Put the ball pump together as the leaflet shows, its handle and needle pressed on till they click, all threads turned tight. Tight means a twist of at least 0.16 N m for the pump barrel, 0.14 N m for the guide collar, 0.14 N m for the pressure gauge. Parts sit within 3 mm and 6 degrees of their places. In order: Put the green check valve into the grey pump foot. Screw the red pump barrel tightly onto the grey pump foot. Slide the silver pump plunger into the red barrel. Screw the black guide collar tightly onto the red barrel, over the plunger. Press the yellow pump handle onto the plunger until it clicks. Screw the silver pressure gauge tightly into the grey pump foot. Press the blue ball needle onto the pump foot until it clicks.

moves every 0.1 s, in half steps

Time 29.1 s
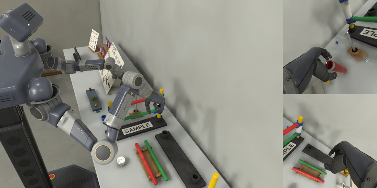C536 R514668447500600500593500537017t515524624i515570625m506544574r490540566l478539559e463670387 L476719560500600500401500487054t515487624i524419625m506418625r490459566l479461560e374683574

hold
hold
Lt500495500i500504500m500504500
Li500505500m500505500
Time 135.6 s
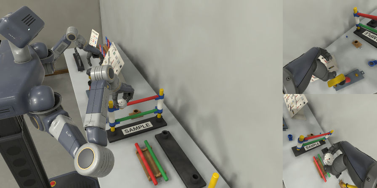C536 R476653442500600499558500581042t515517624i524574625m506575625r490542556l478541551e463636350 L424668562499600500407499462046t515484624i523423626m507423625r490460566l479461559e344668563

B499505500
B498513500
B497521500
R493498508500500500500 L493500508498500500500 B496529500
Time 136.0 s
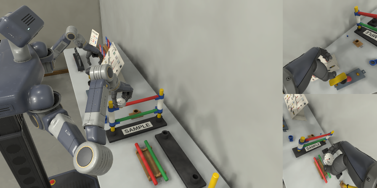C536 R474653445500600500559500581042t515517624i524574625m506575625r490542556l478541551e461636354 L422667565499600501407499462046t515484624i523423626m507423625r490460566l479461559e341668567

B495536500
B495543500
B494549500
R498498500 L498500500 B493554499
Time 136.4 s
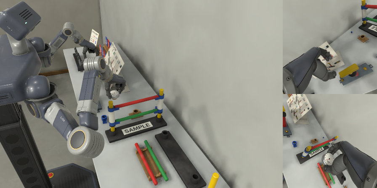C536 R465653462500600500558500581042t515517624i524574625m506575625r490542556l478541551e452636370 L413667582499600500407499462046t515484624i523423626m507423625r490460566l479461559e332668584

B492558499
B492561500
B491563501
B491565500
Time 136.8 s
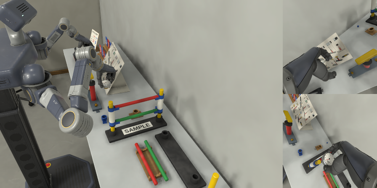C536 R451653485500600500559500581042t515517624i524574625m506575625r490542556l478541551e438636394 L399667605499600500407499463046t515484624i523423626m507423625r490460566l479461559e319668607

B491566500
B492565500
B492563500
B492561499
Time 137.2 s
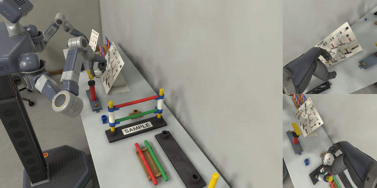C536 R437653511500600500559500581042t515517624i524574625m506575625r490542556l478541551e424636419 L385668631499600499407499463046t515484624i523423626m507423625r490460566l479461559e304668632

B492558500
B493553500
B494548500
B494542500
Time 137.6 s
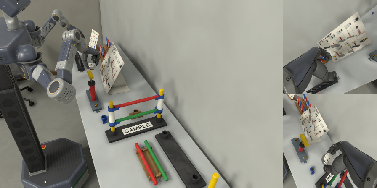C536 R424653532500600500559500581042t515517624i524574625m506575625r490542556l478541551e412636440 L373668652499600499407499463046t515484624i523423626m507423625r490460566l479461559e292668653

B495535500
B496528500
B497521500
B498513500
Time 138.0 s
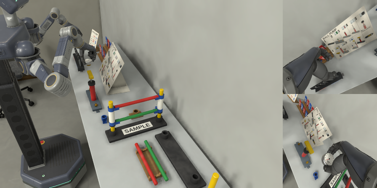C536 R418653543500600500559500581042t515517624i524574625m506575625r490542556l478541551e405636451 L366668663499600499407499463046t515484624i523423626m507423625r490460566l479461559e286668664

hold
hold
Rt503519496r500501499
hold
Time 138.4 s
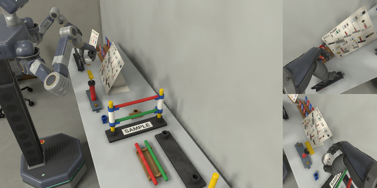C536 R418653543500600500559500581042t516517624i524574625m506575625r490542556l478541551e404636452 L366667663499600500407499463046t515484624i523423626m507423625r490460566l479461559e285668665

hold
hold
R499484492
R505474480
